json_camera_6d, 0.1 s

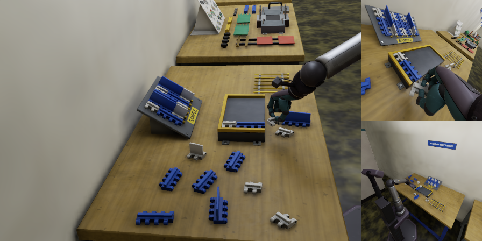R 324 0 1448, -13 91 40, -31 -42 85, 0, tips 17 36 106, 19 58 108, 7 45 62, -10 43 56, -22 42 51. Base. Camera 766, -8 -89 -45
{"arm": {"position": [0.324, 0.000, 1.448], "rotation": [-0.942, 0.017, -0.334, -0.310, -0.420, 0.853], "gripper": 0.000, "thumb": [0.017, 0.036, 0.106], "index": [0.019, 0.058, 0.108], "middle": [0.007, 0.045, 0.062], "ring": [-0.010, 0.043, 0.056], "little": [-0.022, 0.042, 0.051]}, "base": [0.000, 0.000, 0.000]}

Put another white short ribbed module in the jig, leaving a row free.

{"arm": {"position": [0.278, -0.019, 1.492], "rotation": [-0.980, -0.060, -0.189, -0.141, -0.458, 0.878], "gripper": 0.000, "thumb": [0.018, 0.041, 0.104], "index": [0.019, 0.053, 0.105], "middle": [0.007, 0.045, 0.063], "ring": [-0.010, 0.043, 0.055], "little": [-0.021, 0.041, 0.051]}, "base": [0.000, 0.000, 0.000]}
